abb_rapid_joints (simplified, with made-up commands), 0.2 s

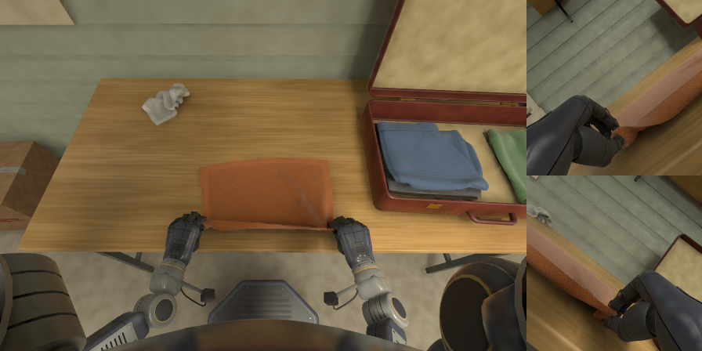R joints 19 -42 7 96 120 -41 -131, 317 -202 825, 64 11 -76, 75 14 65, 0, tips 15 40 124, 21 51 126, 6 51 127, -13 47 122, -28 48 109. L joints -50 -48 7 97 60 39 -39, 322 178 825, 64 -11 -76, -75 12 -65, 0, tips 18 -46 121, 21 -61 126, 4 -57 124, -12 -53 122, -27 -55 109. Torso joints 656. Base. Head 0 60. Camera 97 1 1500, 50 0 -87, 0 -100 0
T_ROB_R: MoveAbsJ [18.9,-42.4,7.4,96.4,120.1,-41.2,-130.7], v10, fine, tool0;
T_ROB_R: g_MoveTo 0.0;
T_ROB_R: Set_thumb [14.9,40.1,124.4];
T_ROB_R: Set_index [21.1,50.5,125.5];
T_ROB_R: Set_middle [5.9,50.8,127.3];
T_ROB_R: Set_ring [-12.7,46.7,121.8];
T_ROB_R: Set_little [-27.8,48.5,108.9];
T_ROB_L: MoveAbsJ [-49.9,-47.7,6.8,96.9,60.2,39.2,-38.6], v10, fine, tool0;
T_ROB_L: g_MoveTo 0.0;
T_ROB_L: Set_thumb [18.3,-46.0,121.4];
T_ROB_L: Set_index [20.8,-61.5,125.9];
T_ROB_L: Set_middle [3.7,-56.6,124.5];
T_ROB_L: Set_ring [-12.3,-52.8,121.7];
T_ROB_L: Set_little [-27.0,-54.6,109.3];
Set_torso [655.7];
Set_base [0.0,0.0,0.0];
Set_head [0.1,60.1];

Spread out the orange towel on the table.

T_ROB_R: MoveAbsJ [18.0,-42.3,8.2,94.9,123.6,-42.9,-133.4], v30, fine, tool0;
T_ROB_R: Set_thumb [18.7,70.7,109.4];
T_ROB_R: Set_index [19.3,33.8,117.8];
T_ROB_R: Set_middle [5.1,38.9,120.5];
T_ROB_R: Set_ring [-12.7,47.4,121.7];
T_ROB_R: Set_little [-27.7,48.4,108.9];
T_ROB_L: MoveAbsJ [-50.0,-47.3,5.9,95.5,59.0,41.9,-37.7], v30, fine, tool0;
T_ROB_L: Set_thumb [18.3,-64.9,112.0];
T_ROB_L: Set_index [19.8,-43.0,118.7];
T_ROB_L: Set_middle [4.2,-50.1,121.4];
T_ROB_L: Set_little [-27.0,-54.5,109.3];
Set_base [0.0,-0.1,0.0];
